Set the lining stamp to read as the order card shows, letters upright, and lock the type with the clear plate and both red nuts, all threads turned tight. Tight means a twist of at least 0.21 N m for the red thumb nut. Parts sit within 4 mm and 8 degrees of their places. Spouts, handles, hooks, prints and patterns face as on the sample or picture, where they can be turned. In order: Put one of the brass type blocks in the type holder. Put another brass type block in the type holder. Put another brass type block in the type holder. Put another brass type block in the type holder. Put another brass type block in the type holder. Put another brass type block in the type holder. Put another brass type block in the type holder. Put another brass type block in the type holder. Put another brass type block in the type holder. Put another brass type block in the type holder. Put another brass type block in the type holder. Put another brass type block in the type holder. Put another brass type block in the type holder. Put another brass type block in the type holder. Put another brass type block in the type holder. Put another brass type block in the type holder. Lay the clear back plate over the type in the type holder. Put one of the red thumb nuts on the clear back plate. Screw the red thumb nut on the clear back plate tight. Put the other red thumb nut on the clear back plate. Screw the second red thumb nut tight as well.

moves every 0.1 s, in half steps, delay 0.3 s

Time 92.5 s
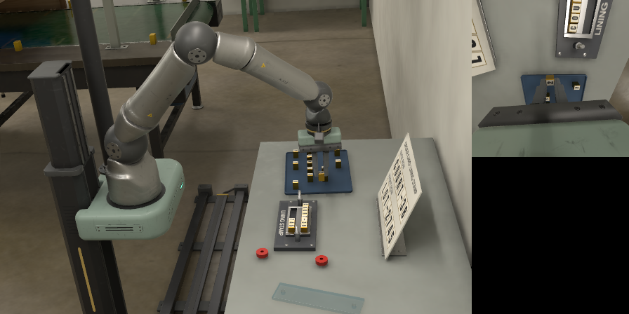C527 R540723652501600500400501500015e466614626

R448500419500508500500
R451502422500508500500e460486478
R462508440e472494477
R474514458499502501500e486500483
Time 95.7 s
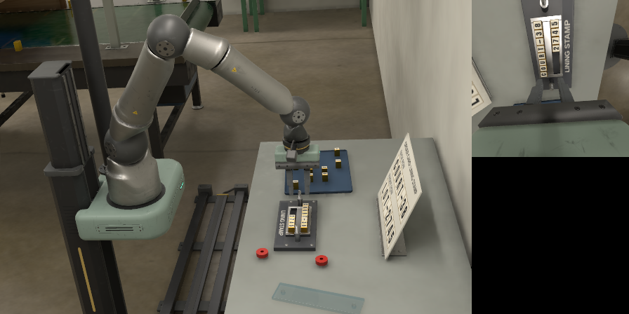C527 R523723630500600500401500512030e453607621

R539500593501498499500
R540500592
R543500594500498500500
R541500593e546530539
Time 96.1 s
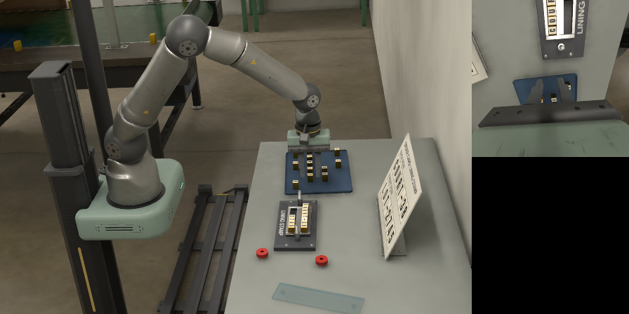C527 R533723653500600500401500511030e463610628

R541502593e544532538
R541500593
R540502594500498500500
R540504594
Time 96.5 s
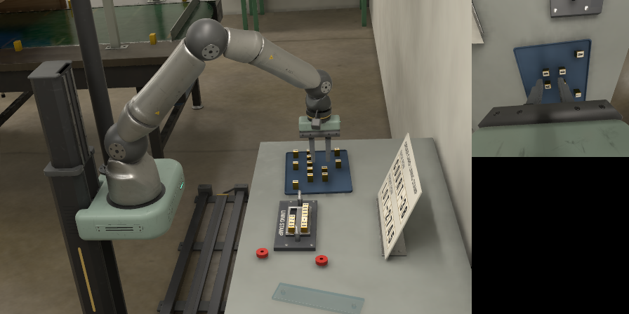C527 R543723675500600500400500510030e473616637

R540508592501498499500
R537516586e540550551
R529524566e534548539
R519530543
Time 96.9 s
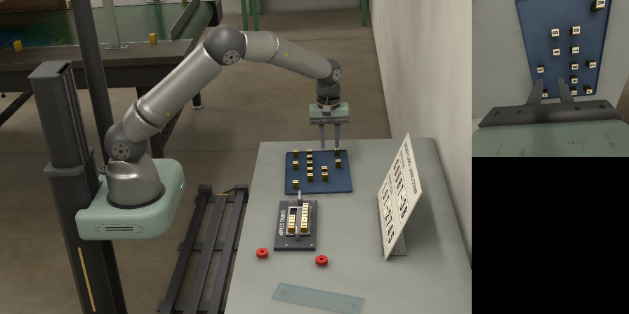C527 R552723696500600500400500509030e483624649

R509524521
R504516507
R501508499
hold
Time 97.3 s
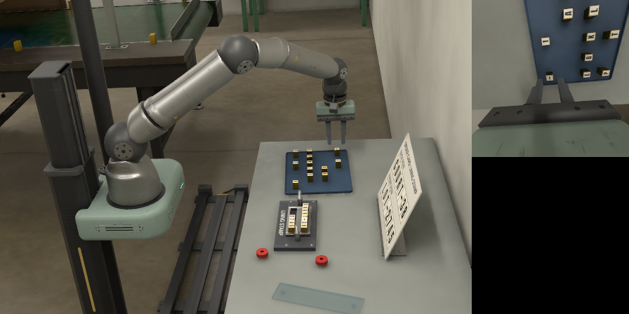C527 R557729709500600500400500508030e490634658

hold
hold
R500512500
R500526500
R500524500
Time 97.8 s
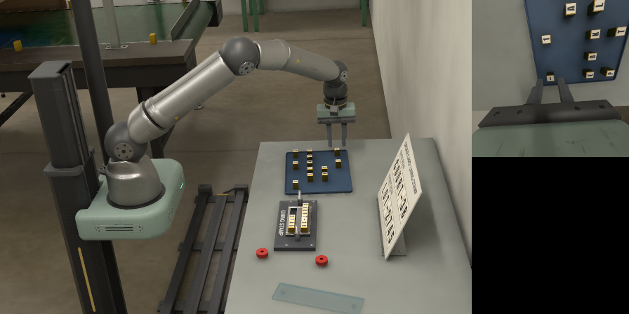C527 R558730709500600500400500508030e491635659

R500514500
R500508500
hold
hold
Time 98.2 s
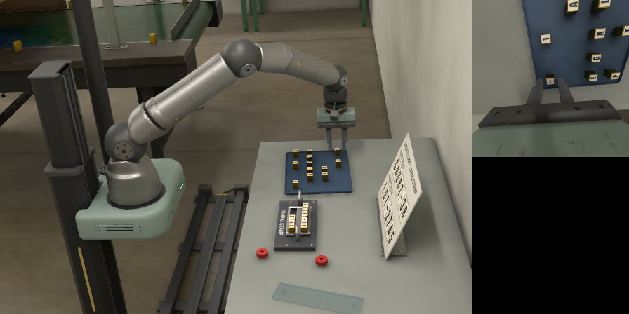C527 R558734709500600500400500508030e492637660

R500500500500498500470
hold
hold
hold
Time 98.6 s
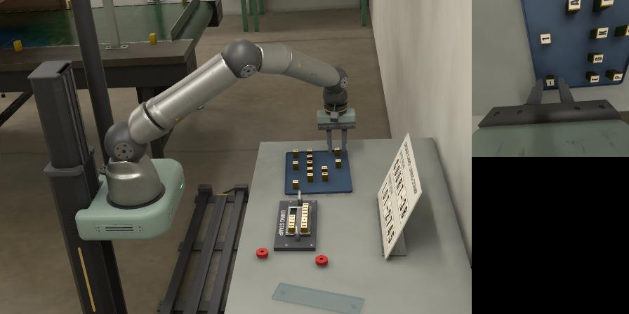C527 R558735709500600500400500508030e492638660

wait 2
R499482499
R497460494
R489438477
R479430454500502500500e467448462
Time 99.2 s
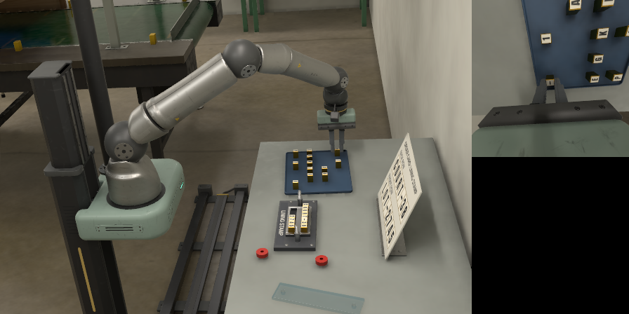C527 R558735709500600500400500507015e492638660

R468444428e459444445
R460468411e455446441
R456484404500502503500e453452442
R456494401e453458445
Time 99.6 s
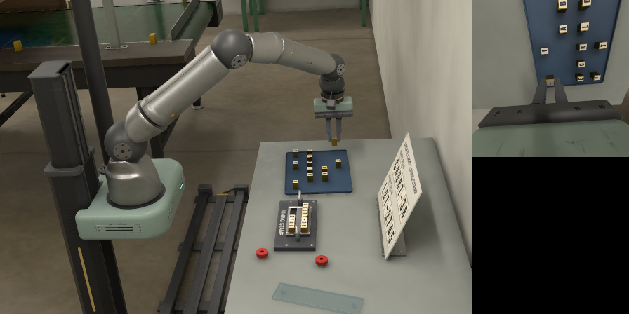C527 R555723703501600500400501508015e487629655

R456500398500502500500e452462449
R455500400e450466453
R454500403499502501500e450470456
R456500401e453472459
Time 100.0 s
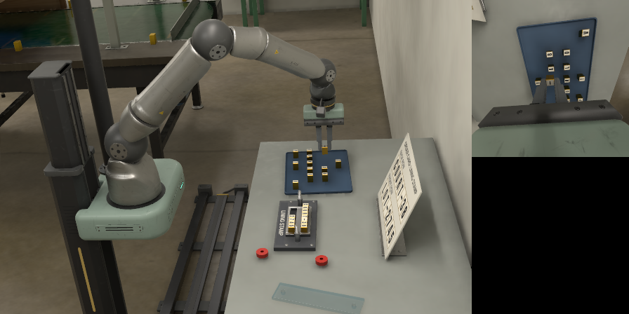C527 R546719682500600500400500509015e476618642

R455500400500502500500e450474462
R455500400e450478465
R456500401e453482468
R456500401499502501500e455484471
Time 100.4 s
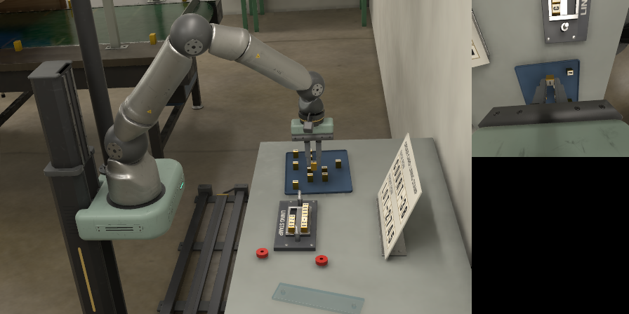C527 R534719657500600500401500511015e465611632

R456506401
R459512404500502500500
R465524423
R476530448
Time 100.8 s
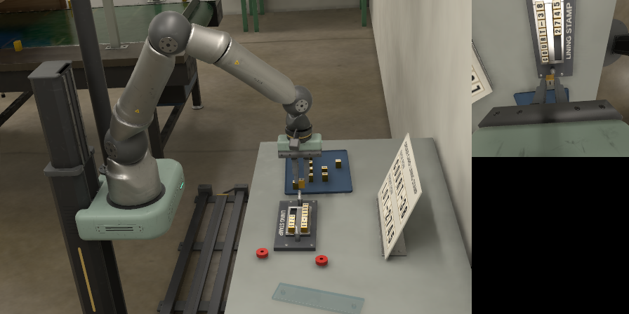C527 R524719635500600500401500512015e454606624

R489528474
R496518490
R499508499
hold
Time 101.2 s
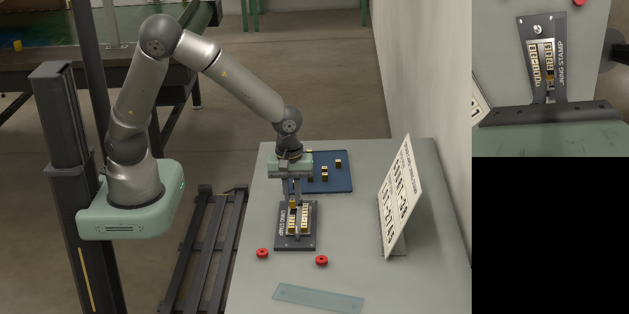C527 R518725620500600500401500512015e449606619

hold
hold
hold
R503500500
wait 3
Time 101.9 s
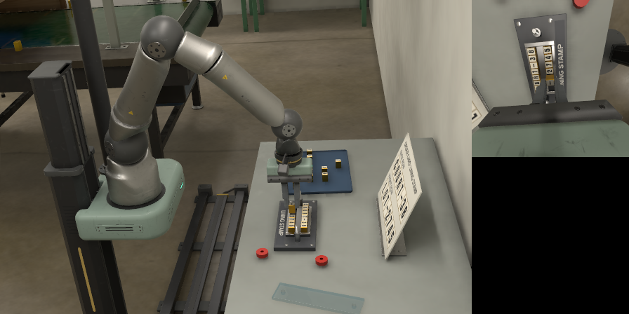C527 R517726619500600500401500512015e450607618

R500512500
R499524501
R500526500
R500522500e512512486
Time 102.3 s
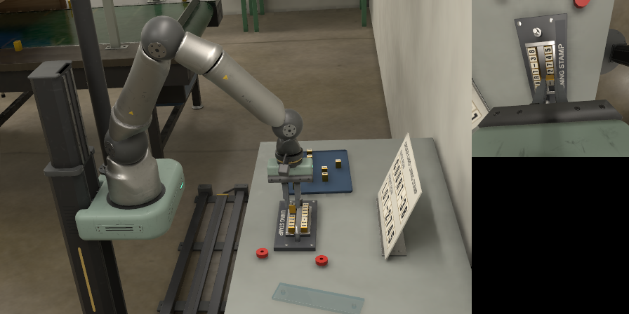C527 R518727619500600500401500512015e451607618

R500518500
R500516497
hold
hold
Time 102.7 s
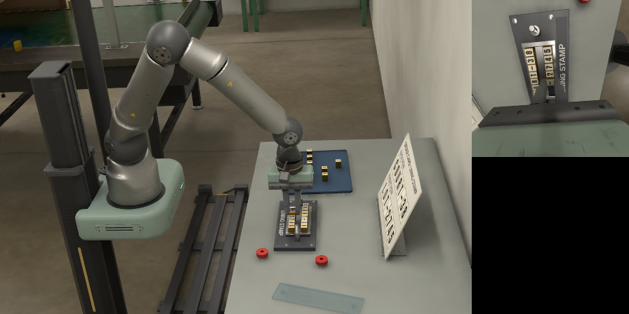C527 R518732619500600500401500513015e453609616

R500500500500500500510
R500500500500500500505
hold
hold
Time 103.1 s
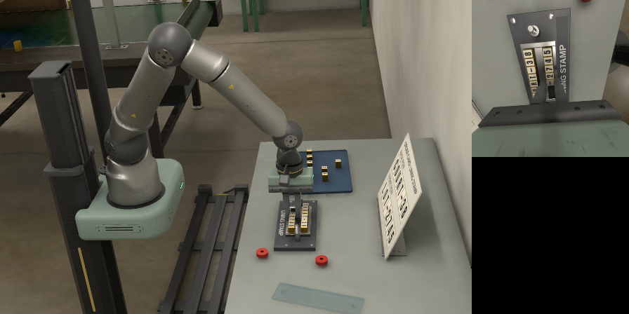C527 R518733619500600500401500512015e454610615

R500498500
R500482500
R500464506
R502452531
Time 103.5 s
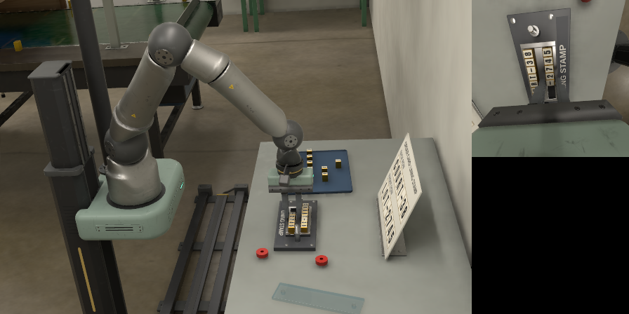C527 R518733619500600500401500512020e454610615

R507448560500500500510
R509462585500498500500
R509480599e510492537
R511492608501498501500e519500534
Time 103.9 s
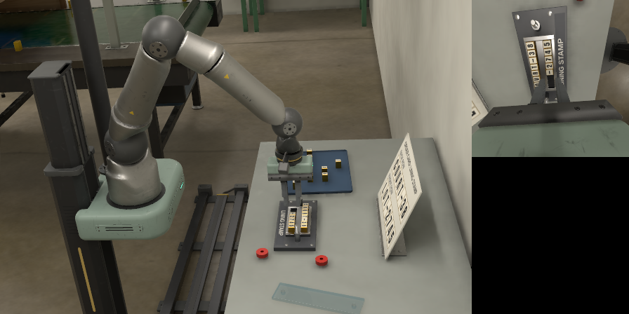C527 R518725624500600500401500512020e451607618

R511498608500498500500e526502536
R511500611500498500500e529504536
R510500609500498500500e530508538
R511500608500498500500
